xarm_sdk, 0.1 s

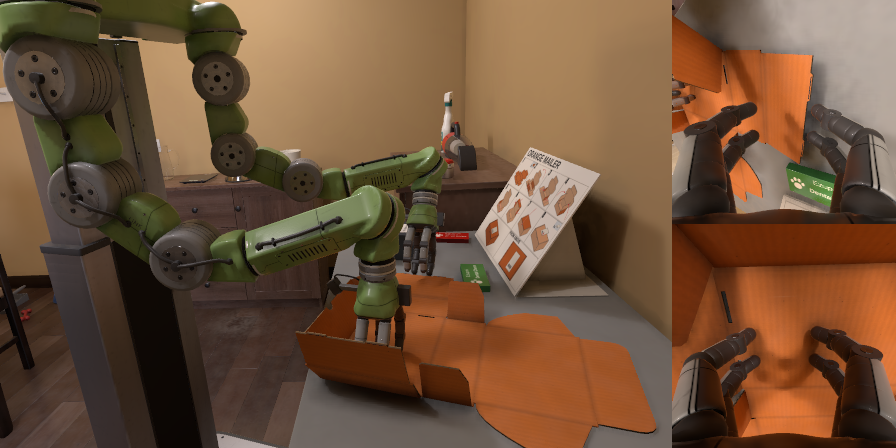R 502 -62 818, 1 1 -100, 3 100 1, 60, tips 18 -38 147, 18 38 147, -18 38 147, -18 -38 147. L 505 264 846, -1 -48 -88, 2 88 -48, 60, tips 18 38 146, 18 -38 146, -18 -38 146, -18 37 146. Base. Camera 686 -691 1255, -36 89 -29, 93 35 -7
right.set_servo_cartesian([501.7, -61.6, 817.6, 179.7, 0.7, 178.5])
right.set_gripper_position(403)
right.move_thumb(18.4, -38.3, 146.6)
right.move_index(18.4, 37.5, 146.5)
right.move_middle(-18.4, 37.9, 146.7)
right.move_ring(-18.4, -37.7, 146.5)
left.set_servo_cartesian([505.3, 263.9, 845.6, -151.5, 0.0, 178.5])
left.set_gripper_position(403)
left.move_thumb(18.2, 37.8, 146.4)
left.move_index(18.4, -38.1, 146.3)
left.move_middle(-18.4, -38.0, 146.1)
left.move_ring(-18.4, 37.2, 146.4)
base.move(0.0, 0.0, 0.0)

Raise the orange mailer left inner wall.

right.set_servo_cartesian([498.9, -63.0, 802.2, 179.9, 0.1, 178.5])
right.set_gripper_position(456)
right.move_thumb(18.4, -38.6, 146.6)
right.move_index(18.4, 45.1, 148.4)
right.move_middle(-18.4, 37.5, 146.7)
right.move_ring(-18.4, -39.3, 148.0)
left.set_servo_cartesian([506.1, 240.5, 842.3, -153.5, 0.2, 178.5])
left.set_gripper_position(402)
left.move_thumb(18.2, 37.3, 147.1)
left.move_index(18.4, -38.4, 146.4)
left.move_middle(-18.4, -37.7, 146.0)
left.move_ring(-18.4, 36.9, 146.7)
